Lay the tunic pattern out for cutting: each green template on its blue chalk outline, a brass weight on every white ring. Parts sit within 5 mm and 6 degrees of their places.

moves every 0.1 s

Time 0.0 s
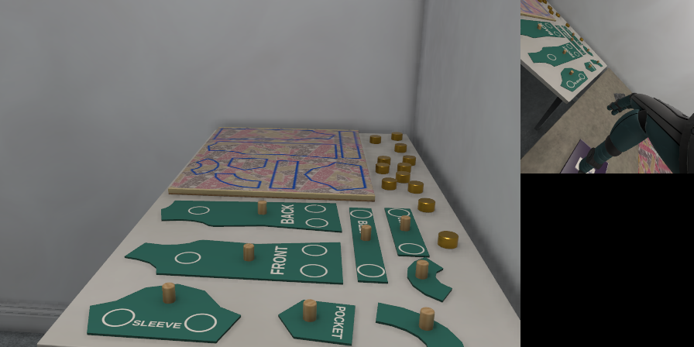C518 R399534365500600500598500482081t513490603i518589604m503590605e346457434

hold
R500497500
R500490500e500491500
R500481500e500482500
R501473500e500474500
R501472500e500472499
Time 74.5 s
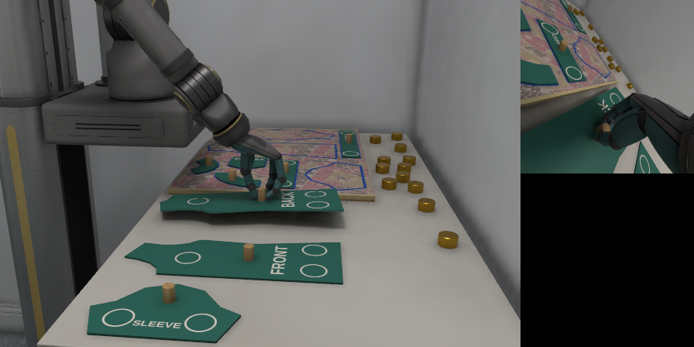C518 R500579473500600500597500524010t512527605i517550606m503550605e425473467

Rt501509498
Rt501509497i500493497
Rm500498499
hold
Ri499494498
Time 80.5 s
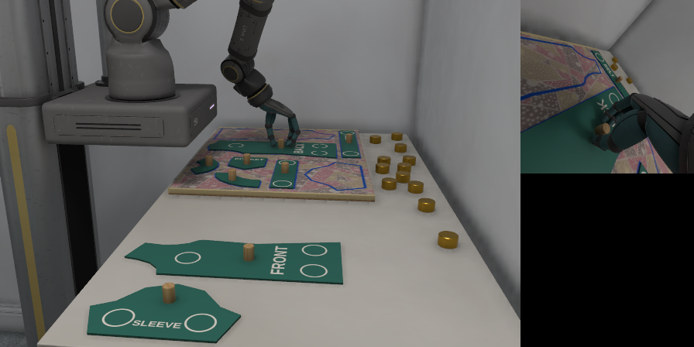C518 R512583574500600500599500514024t512521605i518558606m503557605e498475519

hold
R500490499
R500481499
R502474496500501500500
R505474490500502500500e483477487
R512480475500507500500e483479480
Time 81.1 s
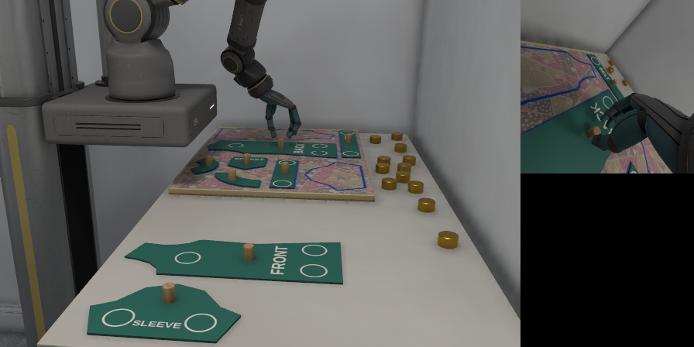C518 R512578573500600500599500514024t513521605i518558606m503557605e494469518

R518487460500512501500e483483475
R522492444500517501500e482484471
R523494435500519500500e479484469
R522495428500521500500e477484470
R519495426500521500500e475485472
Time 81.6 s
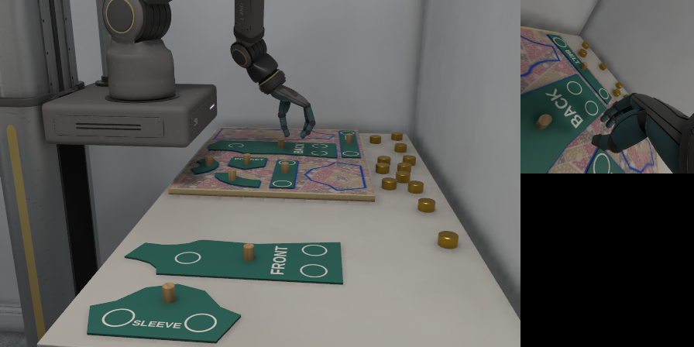C518 R520573553500600500600500492024t513521605i518558606m503557605e486462506

R514496424500522500500e474485475
R510496424499521500500e473487477
R504497423499522500500e473488480
R500497423499521500500e473489482
R495497424500522500500e473489484
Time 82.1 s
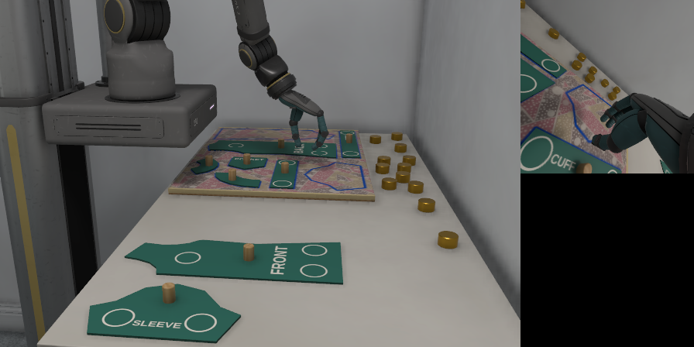C518 R524572523500600500593500464024t513521605i518558606m503557605e475457497

R491497424500522500500e473490485
R486498425500522500500e474492486
R482499425500521500500e475493488
R479499426499521500500e476494489
R476499427499521500500e477496489
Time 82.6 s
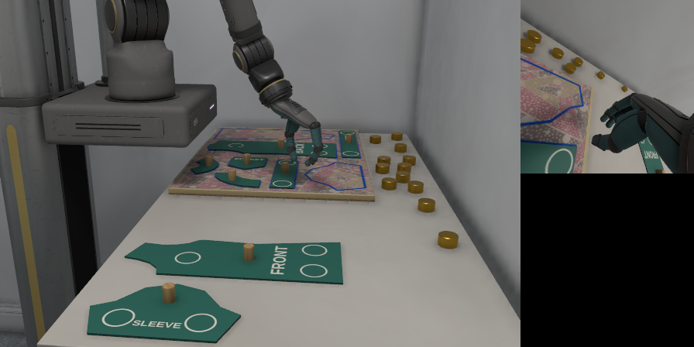C518 R518571493500600501579501438024t513521605i518558606m503557605e465454492

R473499428499522500500e478497489
R470500430500522500500e479498489
R468501430500522500500e480500489
R466501431500521500500e482501489
R465501432499521500500e483503488
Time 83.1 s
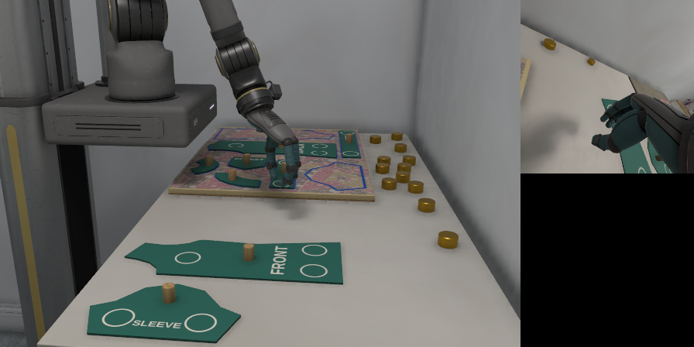C518 R506571465500600501557500418024t513521605i518558606m503557605e456453487

R464501433499521501500e485504487
R463502433500522501500
R462502433500522501500
R461503434500522500500
R462503434499521500500
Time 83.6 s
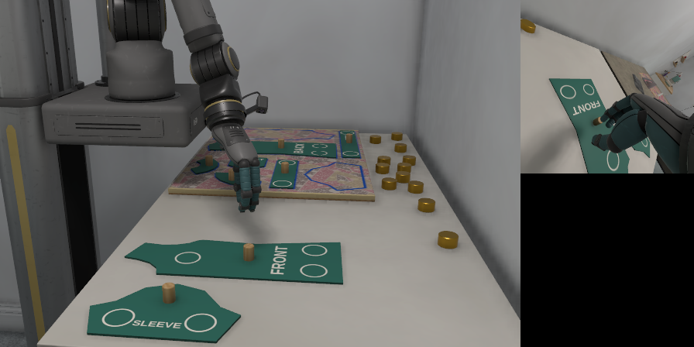C518 R491572438500600501531501405024t513521605i518558606m503557605e451455482

R462504434499521500500
R463504433499521500500e499516482
R464508434500521500500e502520480
R465511436500521500500e505524478
R471515444499518501500e507527478
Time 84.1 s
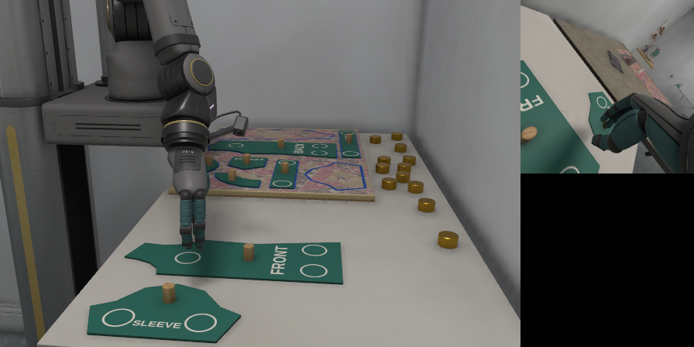C518 R476575412500600501502501400024t513521605i518558606m503557605e451462475

R478517455499514501500
R486514471499509501500
R493510485
R498505494
hold
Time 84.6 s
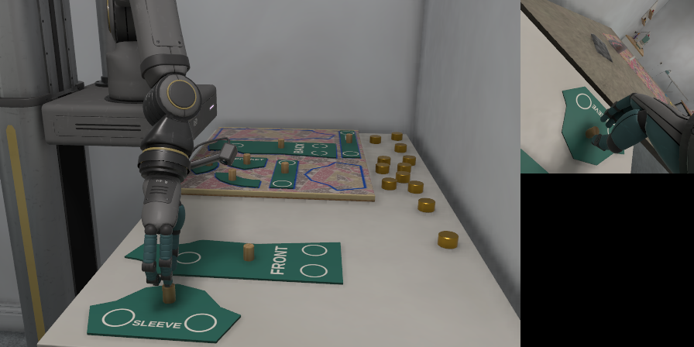C518 R470580400500600500489500401024t513521605i518558606m503557605e453469469

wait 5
R501500501
hold
hold
hold
R501505501
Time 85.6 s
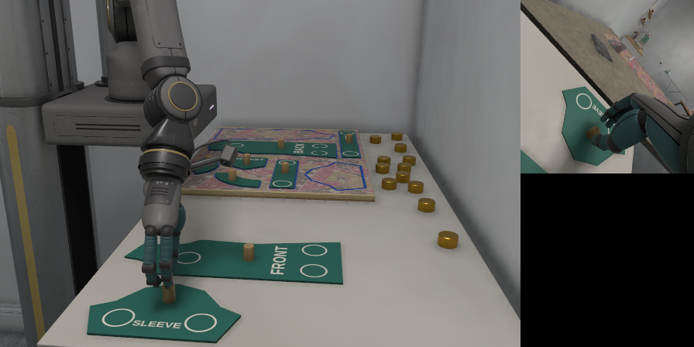C518 R470580400500600500489500401024t513521605i518558606m503557605e453469469

R501510501
R501515501
R501517500t500505500i500495500m500497500
R500515500t500507500i500492500m500495500
R500510500t500507500m500495500
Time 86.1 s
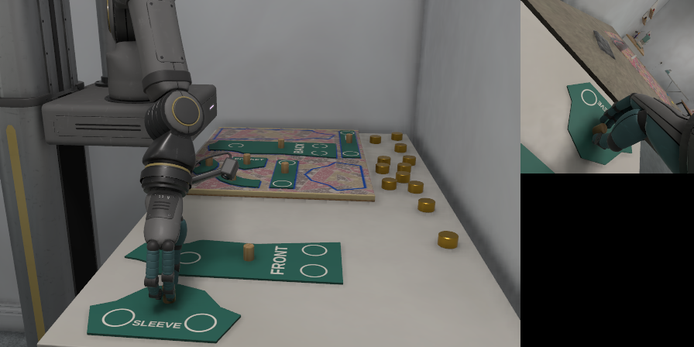C518 R471585401500600500489500401018t513524605i518554606m503555605e453473467

Rt500506500i500492499m500495500
Rt500502500m500495500
Rt500500499i500498499m500495500
R501501500t500504499i499497499m500499500
Rt501510497i499495498m500500499
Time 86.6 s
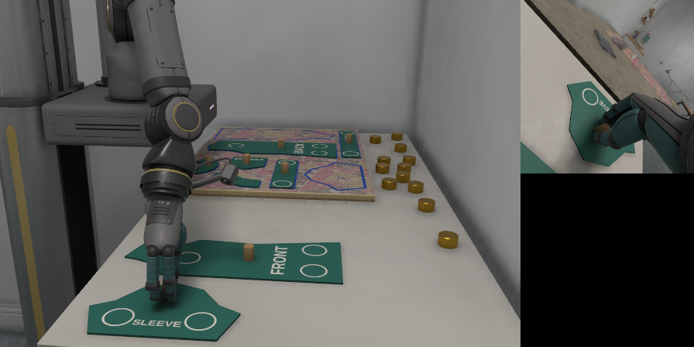C518 R471587401500600500489500401010t512526605i518549606m503550606e453474466

R501499500m500500499
R500492500m500499499
R500482500t501508498i500494498m500498499
R500473500
R501470500
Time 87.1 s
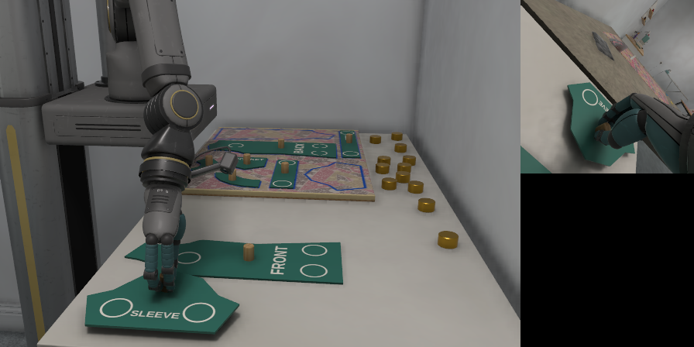C518 R470581401500600500489500401009t513528605i518550606m503551605e453471468

R501476500
Rt501509498i499493498m501497499
Ri499492498
Rt501510497m500496498
hold
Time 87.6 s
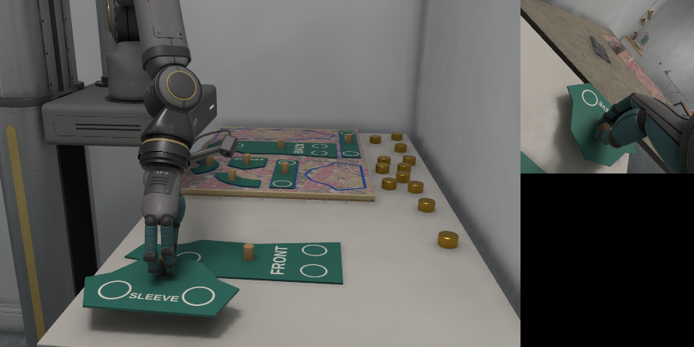C518 R471577401500600500489500401009t512529605i518549606m503551605e454467471

hold
R503491504500499500500
R506483509500497500500
R515480522500492500500e495479516
R523482536500486500500
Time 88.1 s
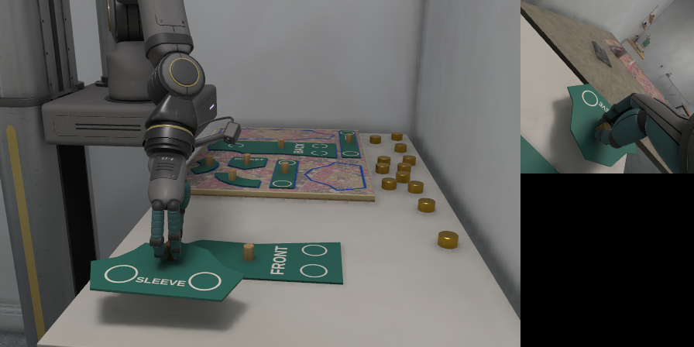C518 R473572404500600500494500400008t512529605i518549606m503550605e454464474

R531486549500481500500
R536490558500478500500
R538493563500476500500
R539494565501475500500
R538495565501475500500e494486516
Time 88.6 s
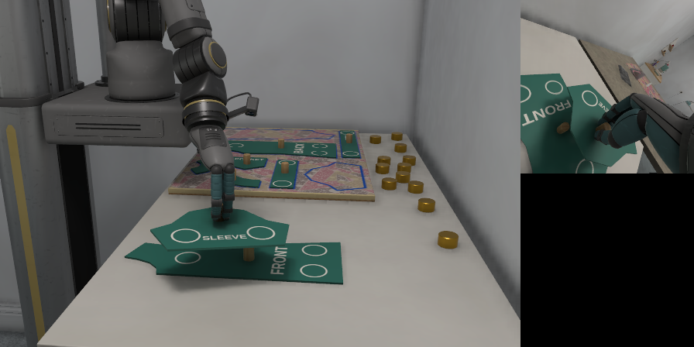C518 R487569427500600500524500403008t512529605i518549606m503550605e451455482

R538496565501475500500e496489515
R537497566500475499500
R536498566500475500500
R536498567500475500500
R535499567501475500500
